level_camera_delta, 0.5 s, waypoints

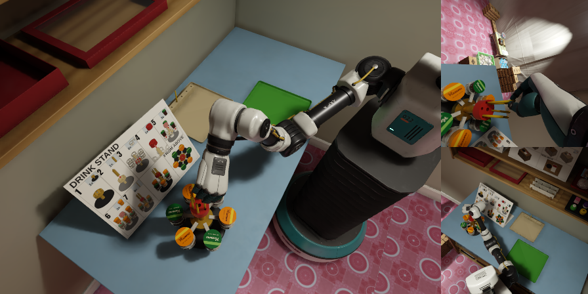R -38 633 250, -42 90 -13, 12 -8 -99, 0, tips 15 39 124, 16 56 125, 7 44 67, -10 41 60, -21 40 54. Base. Camera 1745, 0 84 54, 100 0 0

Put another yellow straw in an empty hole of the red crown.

R497511498502500496500t500505499i501494498m500500500r500500500l500500500 B500500500
